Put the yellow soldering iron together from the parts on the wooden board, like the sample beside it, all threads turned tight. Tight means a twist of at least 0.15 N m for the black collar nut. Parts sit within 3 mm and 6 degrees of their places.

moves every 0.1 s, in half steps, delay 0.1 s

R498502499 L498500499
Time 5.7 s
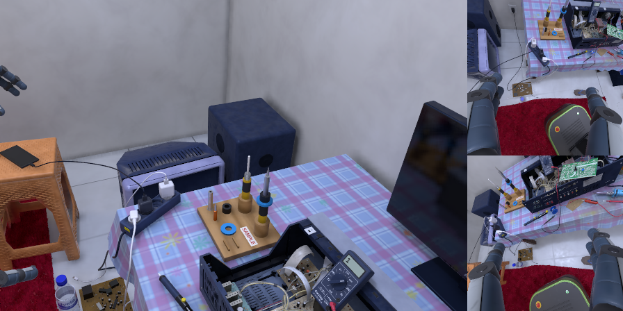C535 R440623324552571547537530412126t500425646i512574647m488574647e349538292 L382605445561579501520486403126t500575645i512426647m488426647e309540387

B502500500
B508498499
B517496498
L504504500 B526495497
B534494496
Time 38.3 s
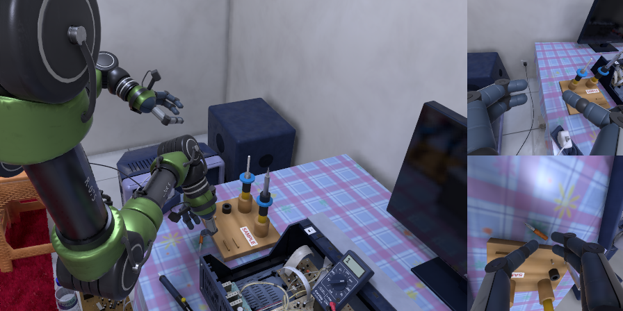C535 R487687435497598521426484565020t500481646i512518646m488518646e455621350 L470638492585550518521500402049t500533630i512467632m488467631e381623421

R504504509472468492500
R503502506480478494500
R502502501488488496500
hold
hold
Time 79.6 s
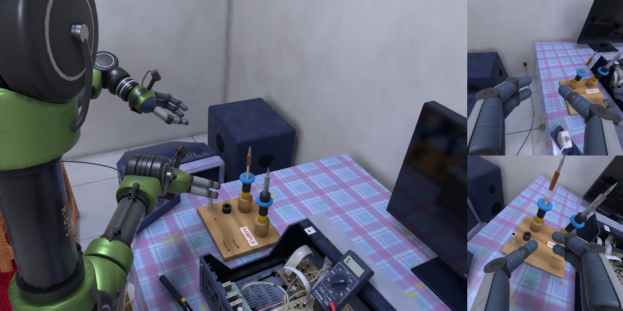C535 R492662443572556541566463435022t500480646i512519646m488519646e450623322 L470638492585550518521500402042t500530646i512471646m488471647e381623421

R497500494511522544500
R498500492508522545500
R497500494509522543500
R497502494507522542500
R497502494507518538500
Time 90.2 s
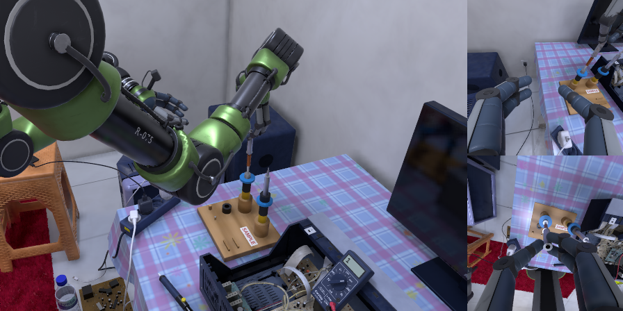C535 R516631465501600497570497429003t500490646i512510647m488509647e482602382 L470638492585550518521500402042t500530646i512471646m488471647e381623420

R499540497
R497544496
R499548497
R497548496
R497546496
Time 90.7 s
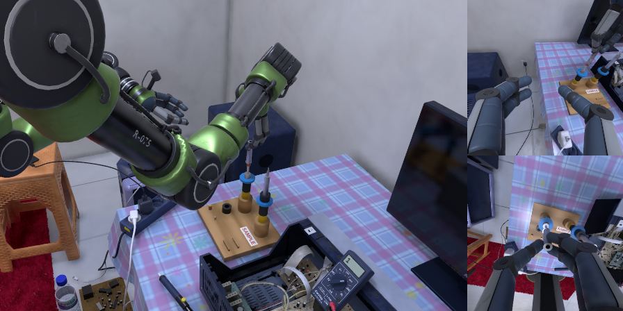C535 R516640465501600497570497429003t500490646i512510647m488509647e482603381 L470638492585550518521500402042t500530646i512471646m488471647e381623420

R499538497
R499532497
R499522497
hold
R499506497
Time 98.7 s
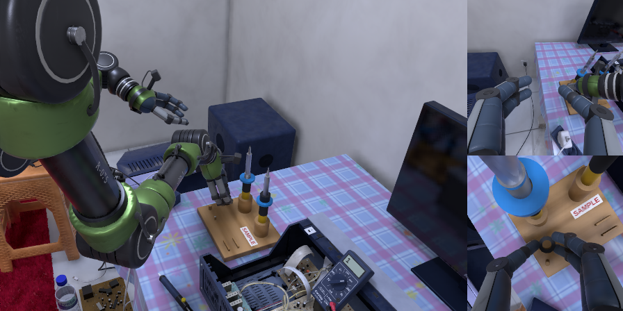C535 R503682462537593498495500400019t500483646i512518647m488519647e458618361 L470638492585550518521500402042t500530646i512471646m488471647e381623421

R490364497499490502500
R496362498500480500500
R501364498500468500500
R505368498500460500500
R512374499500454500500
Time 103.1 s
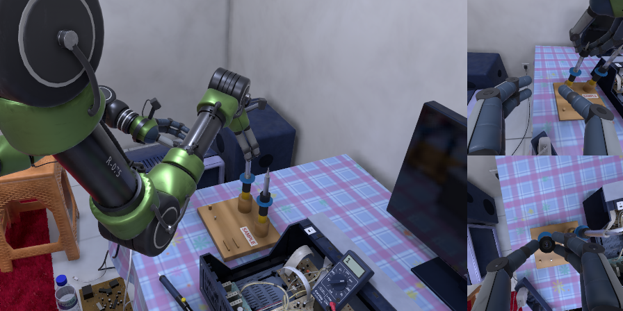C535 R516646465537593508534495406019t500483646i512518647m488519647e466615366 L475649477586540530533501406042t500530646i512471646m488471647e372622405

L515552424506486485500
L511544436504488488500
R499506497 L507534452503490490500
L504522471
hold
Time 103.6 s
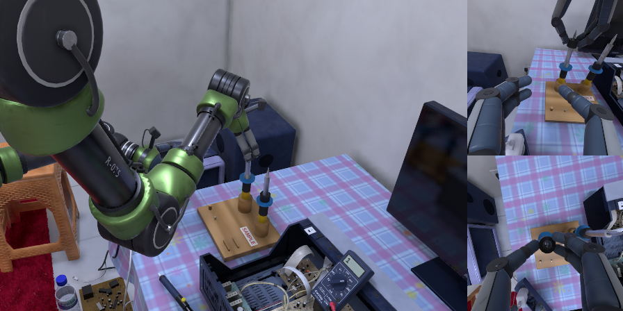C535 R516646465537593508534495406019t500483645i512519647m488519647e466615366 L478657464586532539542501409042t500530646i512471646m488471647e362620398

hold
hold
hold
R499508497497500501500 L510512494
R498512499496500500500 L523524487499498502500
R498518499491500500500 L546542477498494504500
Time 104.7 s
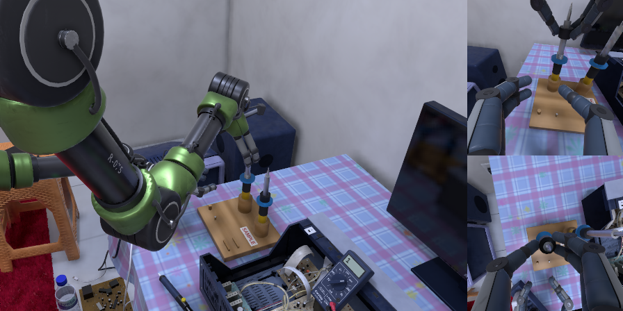C535 R516651465537593502534489407019t500483645i512519647m488519647e466614368 L491669459584534543546500411042t500530646i512471646m488471647e365622407

R499532497 L586530500
R499526497 L575526508
R498518499 L562522515
R500512500 L553520519t500496500i500504500m500504500
R498508499 L542516520i500505500m500505500
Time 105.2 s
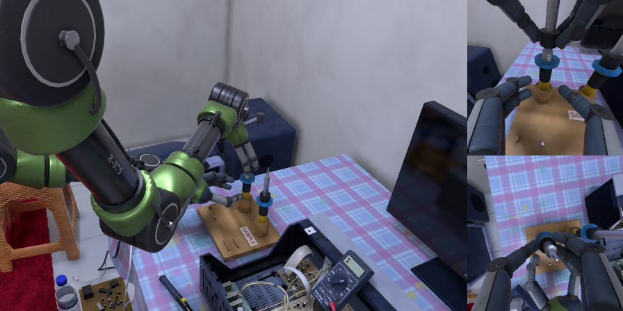C535 R516657465537593502534488407019t500483645i512519647m488519647e466615367 L508675459583534543546500411042t500530646i512471646m488471647e380623415

R496508498 L532514517t500499500i500501500m500501500
L521510511t500494498i500504499m500504499
R496508495 L513506505t500499500i500502500m500501500
R498506495 L508502502t500496499i500503499m500504499
R500508496 Lt500493499i500506499m500506499
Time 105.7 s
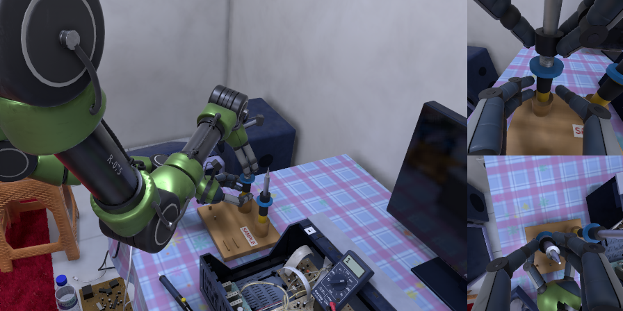C535 R516658465537593502534488407019t500483645i512519647m488519647e466615367 L515678463583534543546500411031t500524645i512476646m488476646e388623419

R501506498 Lt500501501i500500501m500500501
R500508500 Lt500499501i500502501m500502501
R500510500t500503500i500495499m500495499 Lt500498501i500503501m500498501
R498510499 Li500505500
R499508497 Lt500495500i500505500
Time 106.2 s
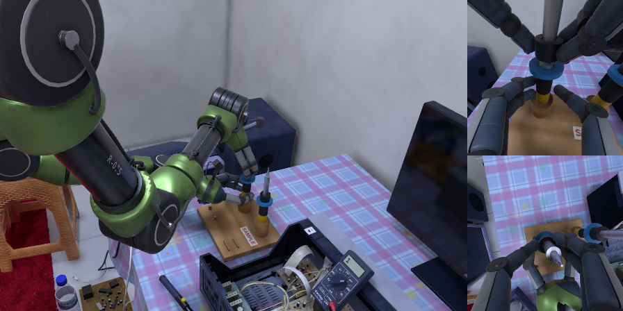C535 R516660465537593502534488407019t500483646i512519647m488519647e466615367 L516678463583534543546500411026t500521645i512479647m488478647e388622419

R497508496i500497499m500497499 Lt500495500i500500499
Rt500501500i500499500m500499500 Lt500495500
Rt500499500i500501500m500501500 Lt500497499i500505499m500504499
R498502499t500498500i500502500m500503500 Lt500489495i500514496m500511497
Rt500497500i500504500m500504500 Lt500480490i500521493m500518494
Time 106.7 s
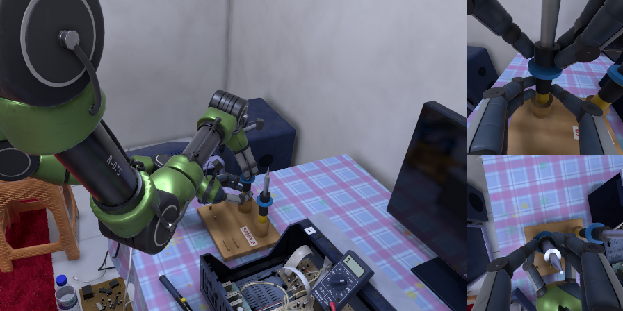C535 R516661465537593502534488407021t500481647i512519647m488519647e466615367 L516678463583534543546500411021t500516646i512479647m488478647e388622419

Rt500496500i500505500m500505500 Lt500477488i500522491m500519493
Rt500494499i500505500m500505500 Li500522491
Ri500503500m500502500
hold
hold
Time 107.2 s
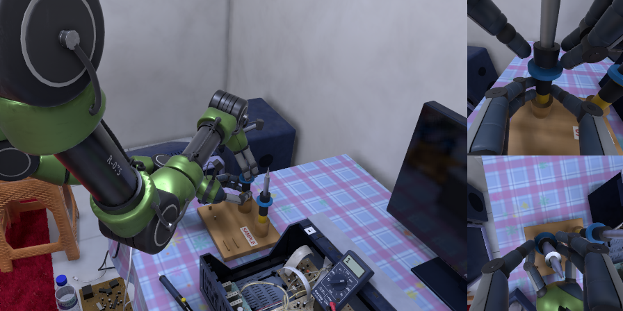C535 R516661465537593502534488407033t500475646i512525647m488525647e466615367 L516678463583535543546500411016t500514644i512481647m488480646e388622419

R499500497499500502500 L498500499
R499500497500496509500
R502502496498492517500
R505502496498490526500
R505504496496488534500
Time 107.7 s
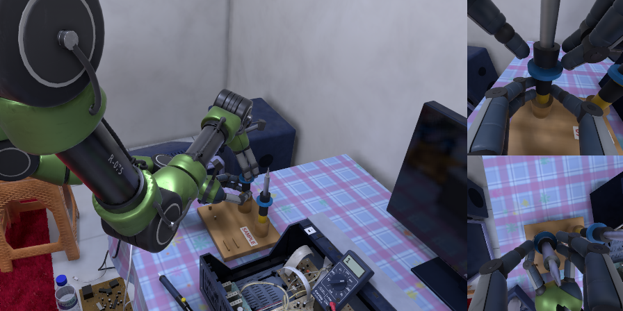C535 R516661465533594502536489407034t500474646i512525647m488525647e467614367 L516678463583534543546500411016t500514644i512481647m488480646e388622419

R505504496496486538500
R505504496496484538500
R505502496496486534500
R503500495498488530500
R500500496498492521500
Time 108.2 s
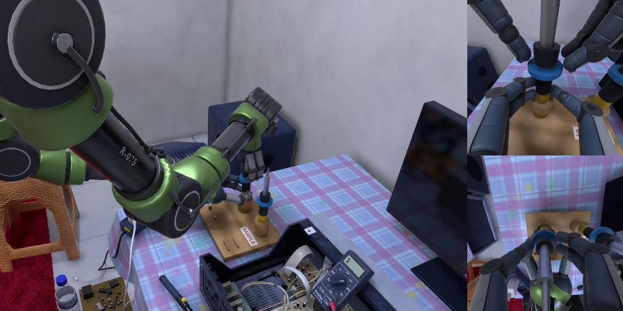C535 R517663464508600500547497412034t500474646i512525647m488525647e475610372 L516678463583534543546500411016t500514644i512481647m488480646e388622419

hold
hold
hold
hold
R496500500499484497500t500501500i500499500
R495500502497464496500
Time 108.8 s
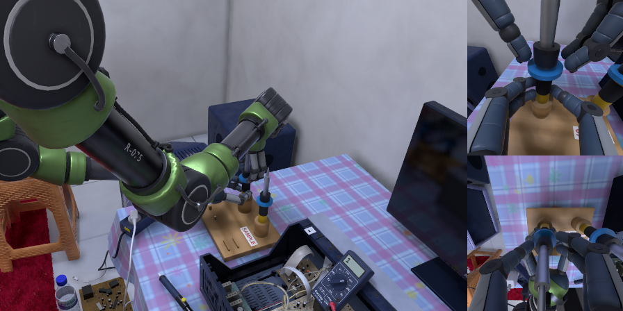C535 R517662464500600500549500413034t500474646i512525647m488525647e478608374 L516678463583534543546500411016t500514644i512481647m488480646e388622419

R493500501497428496500
R496502498498398499500t500504500i500495500m500495500
R496500498497378501500t500505500i500494500m500494500
R496498498498376504500t500505500i500494500
R495496497498406504500t500501500i500494500m500494500
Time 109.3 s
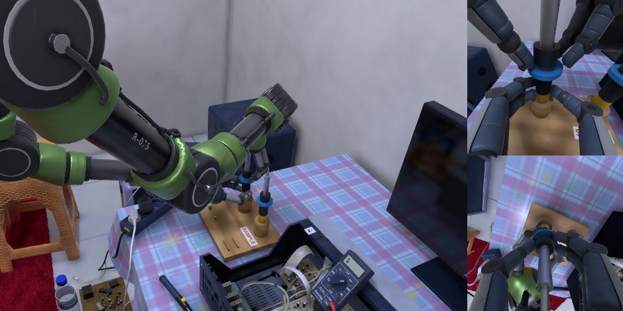C535 R517663464503600499585497448027t500477646i512521647m488521647e482603381 L516678463583534543546500411016t500514644i512481647m488480646e388622419

R495496497498454504500t500503499i500497499m500497499
R496498495500524500500t500508497i500494497m500494497 Lt500480490i500523491m500519493
R497500496501584498500t500513495i500491496m500491496
R497500496503624499500t500513495
R497498496504640500500
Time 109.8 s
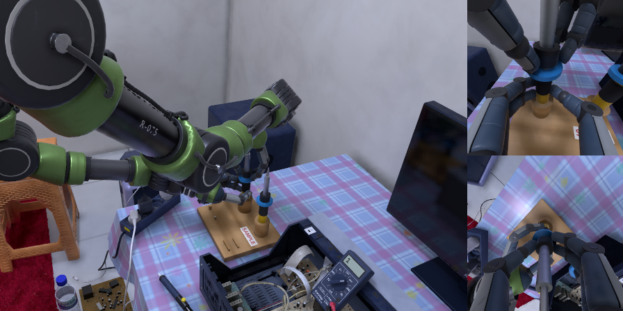C535 R517663464502600499597497474023t500479645i512518647m488519647e484599384 L516678463583534543546500411016t500514644i512481647m488480646e388622419

R496498498506646501500
R496498498505648498500
R496498500505648498500
R497498501508640498500t500511496
R496498503508602498500t500507498i500494498m500494498
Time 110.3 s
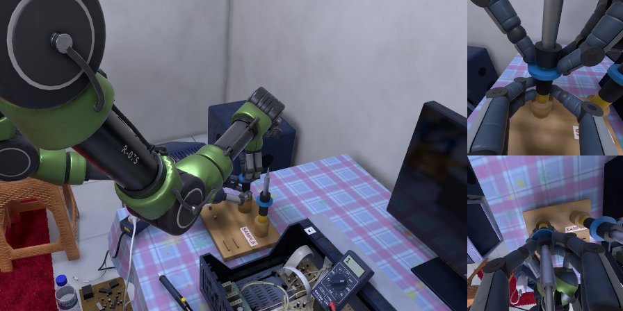C535 R517663464502600497533497406022t500480645i512519647m488519647e475610372 L516678463583534543546500411016t500514644i512482647m488480646e388622419

R496498503505548498500t500500499i500500499m500500499
R497498501503476499500t500495501i500504500m500504500
R500500500500418500500t500495501i500504500m500505500
R501500498498378499500t500495501i500504500
R500500500499362502500t500498500
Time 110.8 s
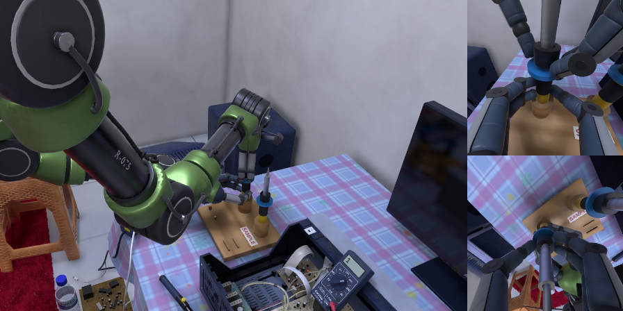C535 R516663464501600499491499400026t500478645i512521647m488521646e472612370 L516678463583534543546500411016t500514644i512482647m488481646e388622419

R500498500499356502500i500501500
R498498499500354504500t500504500i500495500m500496500
R498496499498352504500t500505500m500495500
R495496497498360504500i500495500
R495494497498398504500t500505500i500495500m500495500
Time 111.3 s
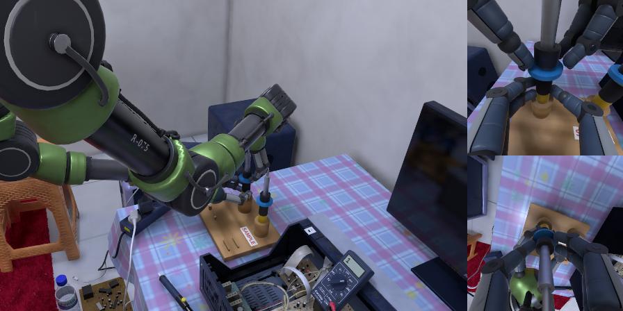C535 R517663464503600499583496444027t500478645i512521647m488522646e482603380 L516678463583534543546500411016t500514644i512482647m488481646e388622419

R493496496498450504500t500499500i500496500m500495500
R497498496499522502500t500503499i500498499m500499499
R499500497502584501500t500507497i500496498m500496498
R499502497503624499500m500497498
R497500496504640500500t500507498i500496499m500496499
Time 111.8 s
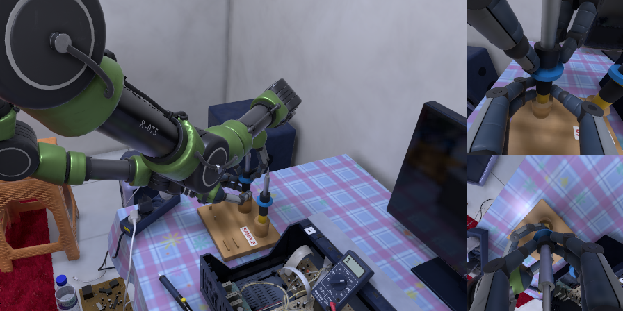C535 R516663464502600498594497467020t500480645i512516646m488518646e484599384 L516678463583534543546500411016t500514644i512482647m488481646e388622419

R497498496505646498500t500508497i500495498m500495498
R496498498505648498500t500509497i500494498m500494498
R496500498505648498500t500510497i500493498m500493498
R497498501506640497500m500492498
R497498501506602497500t500511496i500492497
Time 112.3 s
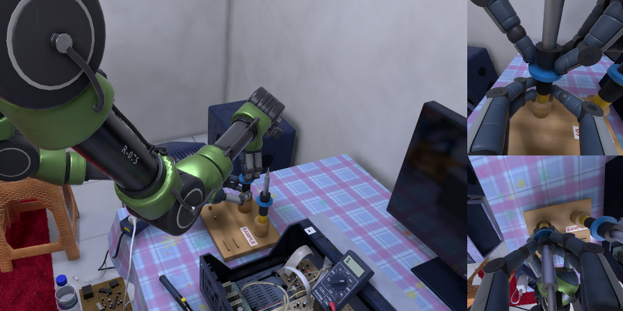C535 R517663464501600497522497403019t500481644i512516646m488518646e475610372 L516678463583534543546500411016t500515644i512482647m488481646e388622419

hold
Rm500492497
hold
hold
hold
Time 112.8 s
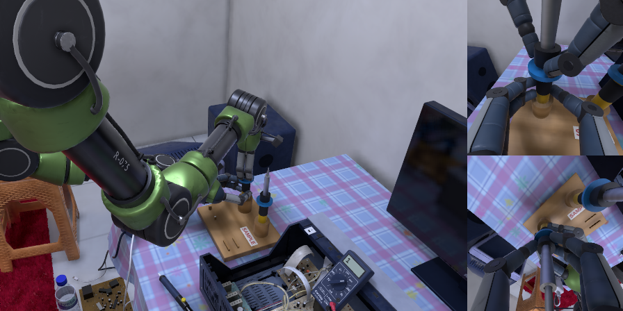C535 R516663464502600499478500402018t500482644i512516646m488517646e470613369 L516678463583534543546500411016t500514644i512482647m488481646e388622419

Rt500505499i500496499m500496499
R498500499500492500500t500499500i500499500m500500501
R499500497499454502500t500499500i500501500m500501500
R499500497497410501500t500498500i500503500m500503500 Lt500480491i500523490m500519492
R499500497497376501500t500497500i500504500m500504500
R498500499499360502500
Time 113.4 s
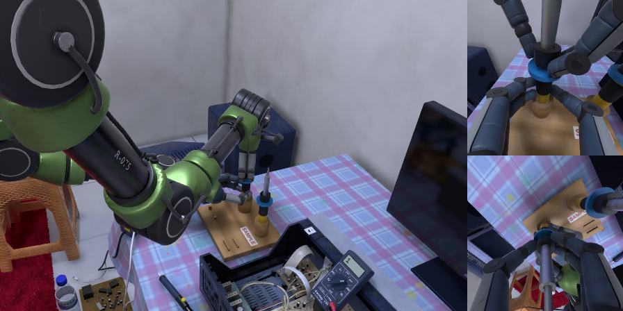C535 R516663464502600498498498400022t500479645i512517646m488519646e472612370 L516678463583534543546500411016t500515644i512482647m488481646e388622419

R500498500499356502500m500502500
R497498501500354504500t500503500i500496500m500496500
R497498501498354504500
R496496498497360505500t500504500
R495496497498398504500t500501500i500499500m500499500
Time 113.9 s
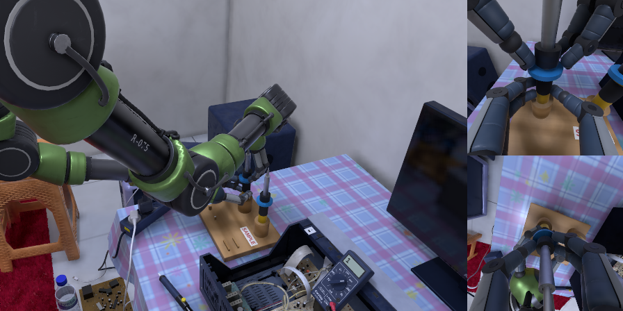C535 R517663464503600499583496444024t500479645i512519647m488520647e482603380 L516678463583534543546500411016t500515644i512482647m488481646e388622419

R493496496500450504500t500504499i500497499m500496499
R496498495502522501500t500508497i500494498m500493498
R497500496502584501500t500509496i500493497m500492497
R500500496503624499500t500510497i500493498m500490497
R499500497503640499500t500510497i500493498
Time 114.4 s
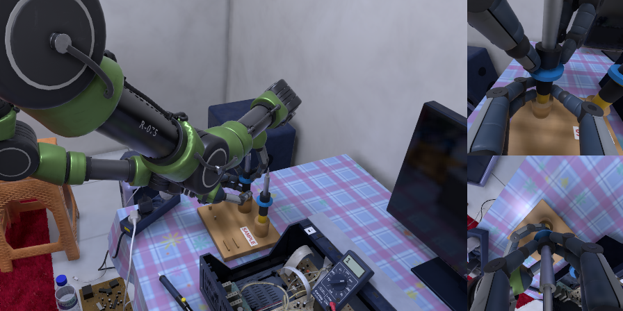C535 R516663464502600499594497467019t500481644i512515646m488519647e484599384 L516678463583534543546500411016t500515644i512482647m488481646e388622419

R497500496503646499500t500511497i500493498m500489497
R496500498505648498500
R496500498505650498500m500489496
R496500500506642497500t500508497i500495498m500492497
R496498500505602498500t500503499i500498499m500497499
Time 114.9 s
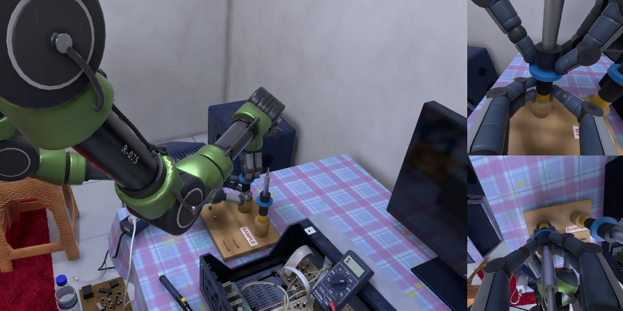C535 R517663464502600497523497403018t500481645i512514646m488518647e475610372 L516678463583534543546500411016t500515644i512482647m488481646e388622419

R496498500505548498500t500499500i500501500m500501500
R497500501503476499500t500498500i500502500m500502500
R498500499498418499500t500497500i500503500m500503500
R498500499498378499500t500497500i500504500m500504500
R500500500499362502500t500497500
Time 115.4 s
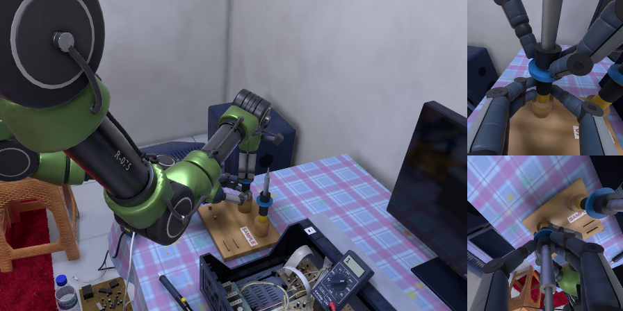C535 R516663464502600498499498400023t500479645i512517646m488520647e472612370 L516678463583534543546500411016t500515644i512482647m488481646e388622419

R499498502501356503500
R499496502500354504500t500503501i500497501m500495500
R498496499498354504500
R496496498498360504500
R495496497498398504500t500505500i500498500m500499500
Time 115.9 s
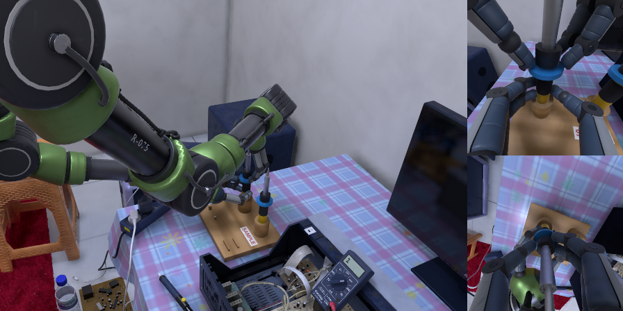C535 R517663464503600499583497444024t500478646i512518647m488520647e482603380 L516678463583534543546500411016t500515644i512482647m488481646e388622419

R493498496498448504500t500505498i500497499m500496498
R496500495499522502500t500509496i500494497m500492497
R497500496500584500500t500509496i500493497m500491497
R500500496503624499500t500507497i500495498m500493498
R499498497505642498500t500508497i500495498m500492497
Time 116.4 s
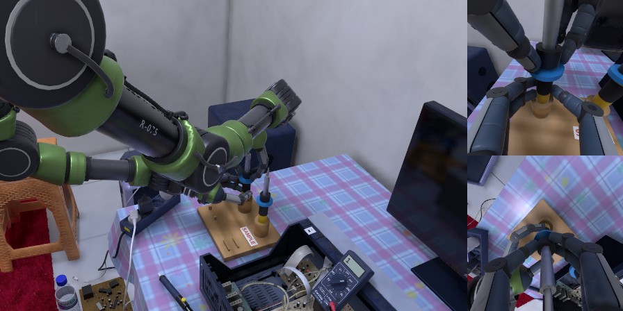C535 R516663464502600498594497467018t500482645i512515646m488519646e484599385 L516678463583534543546500411016t500515644i512482647m488481646e388622419

R497498496505648498500t500509497i500494498m500491497
R496498498505648498500t500510496i500493498m500490497
R496498498505648498500
R496498500505640498500
R497498501506602497500
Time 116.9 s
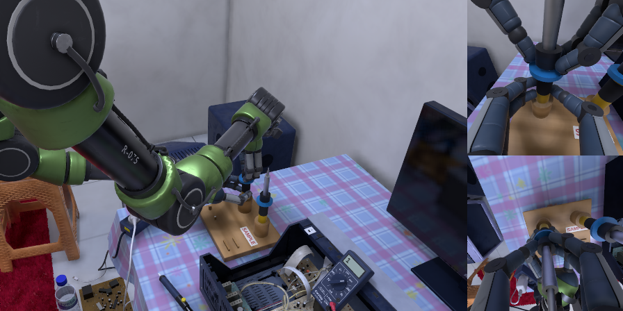C535 R517663464502600497533497406018t500482645i512514646m488518646e475610372 L516678463583534543546500411016t500515644i512482647m488481646e388622419

R496498503506558497500
hold
hold
hold
hold
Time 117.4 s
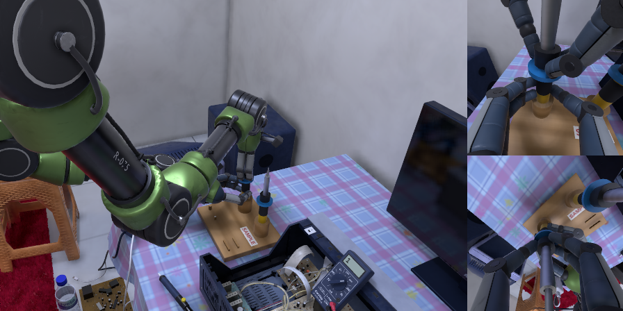C535 R517663464502600499479500402017t500482644i512514646m488518646e470613369 L516678463583534543546500411016t500515644i512482647m488481646e388622419

Rt500505499i500497499m500496499
R498498499500492500500t500499500i500499500m500499500
R496500498499454502500t500498500i500502500m500502500
R498500499497410501500t500497500i500503500m500503500
R498500499497376501500t500497500i500504500m500504500
R500500500499360502500
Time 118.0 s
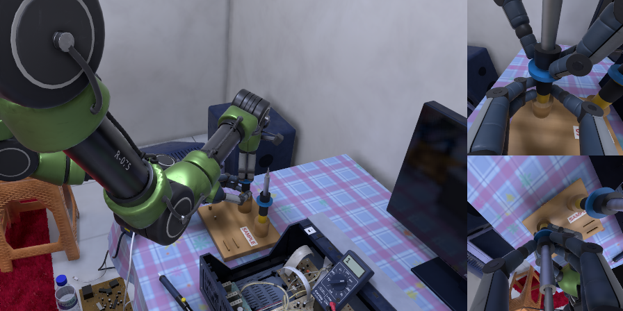C535 R516663464502600498498498400022t500479645i512516646m488519646e472612370 L516678463583534543546500411016t500515644i512482647m488481646e388622419

R500498500501356503500i500502500m500503500
R500498500500354504500t500503500i500497500m500496500
R498498499498354504500
R496496498498360504500
R495496497498398504500t500499501i500501501m500499500
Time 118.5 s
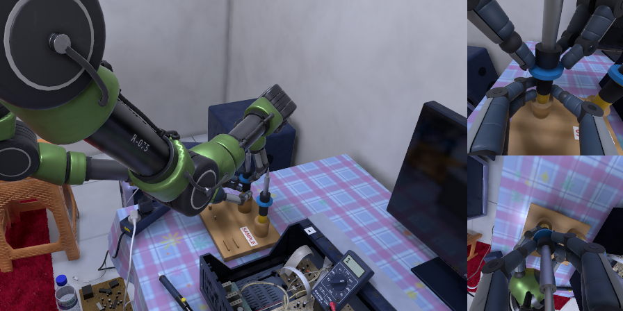C535 R517663464503600499583497444023t500479645i512517646m488520647e482603380 L516678463583534543546500411016t500515644i512482647m488481646e388622419

R493496496498450504500t500504499i500498500m500496499
R496498495499522502500t500509497i500494498m500492497
R497500496500582500500t500512495i500492497m500489496 Lt500480492i500523490
R499500497503624499500
R497500496504642500500t500510497m500488496
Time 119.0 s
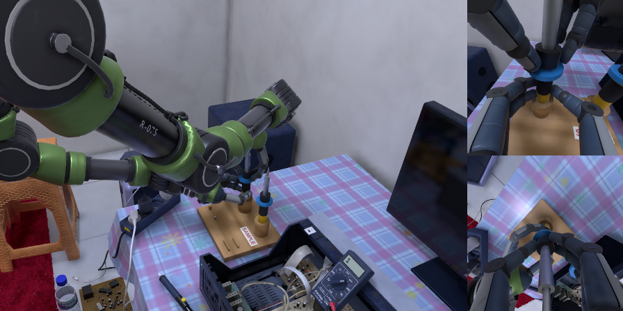C535 R516663464502600499597497474020t500481645i512515646m488520647e484599384 L516678463583534543546500411016t500515644i512482647m488481646e388622419

R496500498505646498500t500510497i500492498m500487496
R496500498505648498500
R496500500505648498500
R496500500508640498500t500508498i500494498m500490497
R497500501506600497500t500503499i500498499m500497499
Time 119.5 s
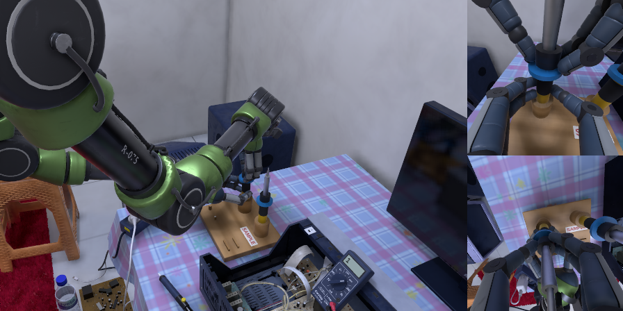C535 R517663464502600497522497403019t500481644i512514646m488520647e475610372 L516678463583534543546500411016t500515645i512482647m488481646e388622419

R497500501505548498500t500499500i500501500m500501500
R497500501501476498500t500498500i500502500m500503500
R496500498498418499500t500497500i500503500m500504500
R496500498497378501500t500497500i500503500
R498500499499360502500
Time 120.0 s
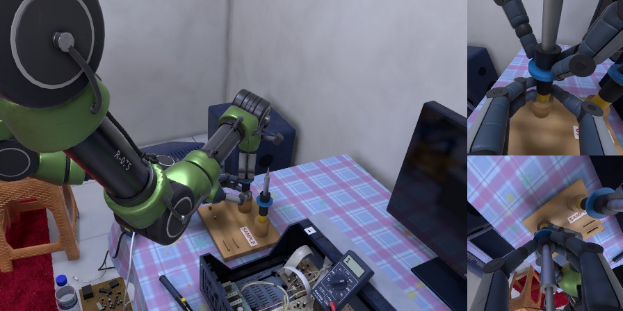C535 R516663464502600499491499400023t500480645i512517646m488522647e472612370 L516678463583534543546500411016t500515645i512482647m488481646e388622419

R500498500501354503500i500502500
R500498500500354504500t500502501m500494499
R498498499498354504500t500503501
R496496498498362504500m500494499
R495496497498398504500t500505500m500499500
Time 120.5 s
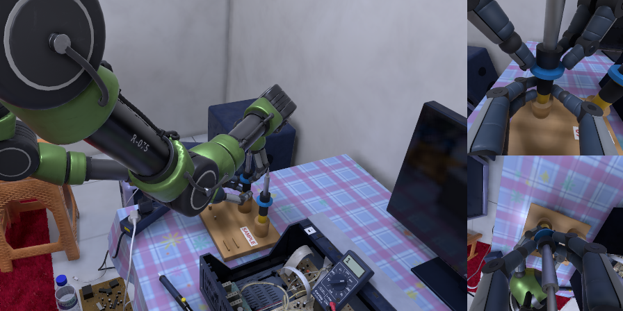C535 R517663464503600499583497444025t500478645i512520646m488522647e482603380 L516678463583534543546500411016t500515645i512483647m488482646e388622419

R495496497498448504500t500503499i500499500m500497499
R497498496499522502500t500507497i500495499m500493498
R497500496500582500500t500511495i500491497m500489496
R498500495503624499500
R497500496503640499500t500510496i500493498m500487496
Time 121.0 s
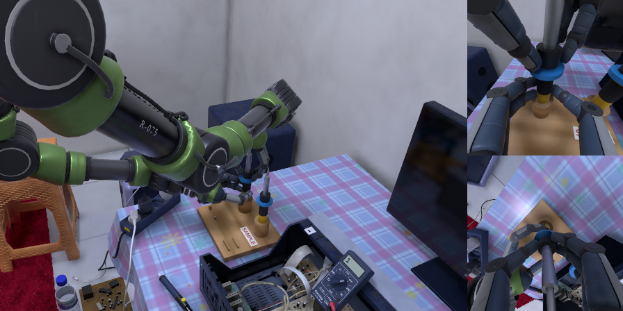C535 R516663464502600499597498474021t500482645i512518646m488522647e484599384 L516678463583534543546500411016t500515645i512483647m488482646e388622419

R497500496504646500500t500509497m500488496
R496500498505648498500t500510497i500493498m500487496
R496500498505648498500
R496500500506640497500
R496500500506602497500
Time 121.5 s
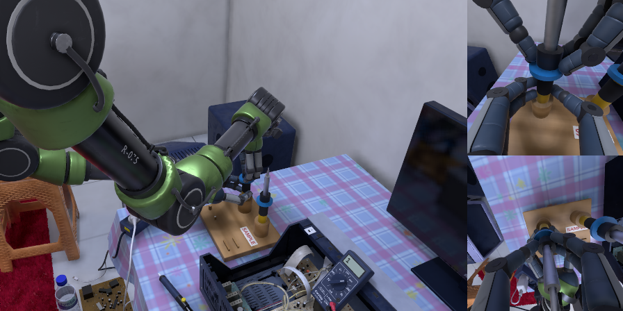C535 R517663464502600497522497403019t500483644i512516646m488521647e475610372 L516678463583534543546500411016t500516645i512483646m488482646e388622419

hold
hold
hold
hold
hold
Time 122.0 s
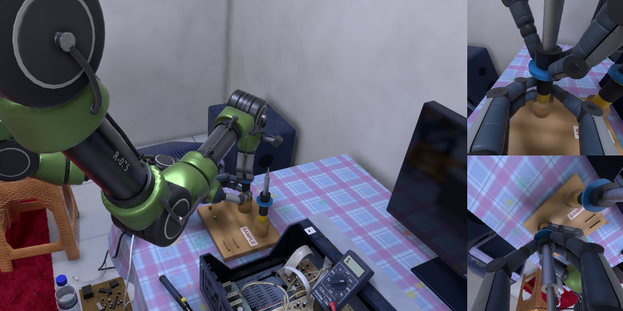C535 R516663464502600499478500402019t500483645i512516646m488521647e470613369 L515678463583534543546500411016t500515645i512483646m488482646e388622419

Rt500505498i500497499m500494498
R498500499500492500500t500501500i500499500m500499500
R498500499499454502500t500498500i500502500m500502500
R498500499497410501500t500497500i500503500m500503500 Lt500479490m500517493
R499502497497374501500t500496500i500504500m500505500
R498500499499360502500m500502500
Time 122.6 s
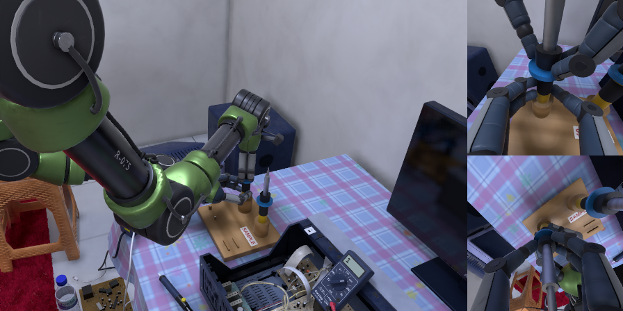C535 R516663464502600498498498400023t500480645i512519646m488523647e472612370 L516678463583534543546500411016t500515645i512483646m488482646e388622419

R500498500499354502500
R498498499498354504500t500503501i500497501m500495500
R498498499498354504500m500494500
R495496497498360504500t500504500m500494499
R495498497498398504500t500504500i500496500m500494500
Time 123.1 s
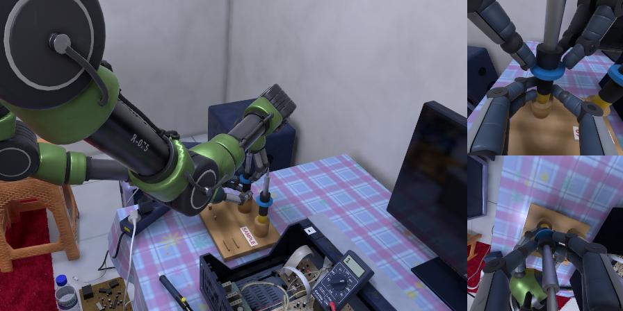C535 R517663464503600498577496436026t500479645i512520646m488523647e482603380 L516678463583534543546500411016t500515645i512483646m488482646e388622419

R494498494498448504500t500505498i500497499m500496498
R497500496499522502500t500509497i500494498m500493498
R497500496502582501500t500512495i500492497m500491497
R499500497503624499500m500491497
R497500496503640499500t500512495i500491497m500489496
